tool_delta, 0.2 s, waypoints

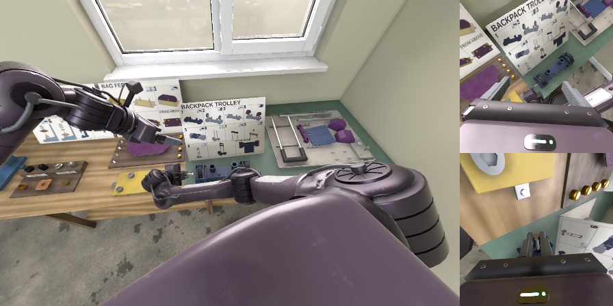R -215 672 351, 25 81 54, -10 -53 84, 13. L -211 370 343, 34 82 45, 80 0 -60, 110. Base. Head -30 54. Camera 711, 0 81 58, 100 0 0

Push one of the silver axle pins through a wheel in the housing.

R498499500500500500487 L500500500500500500500 B500500500 E501500
